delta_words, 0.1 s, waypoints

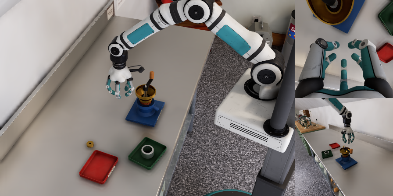R -119 1158 1369, 0 100 0, -72 0 -69, 48, tips 0 -33 147, 30 -10 147, 18 26 146, -19 26 146, -30 -10 147. Base. Camera 1335, 0 66 75, 100 0 0

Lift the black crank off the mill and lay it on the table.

R right 17 up 21 away 8 cw 26 open 24t500489500i512496500m507510500r493510500l488496500 B500500500
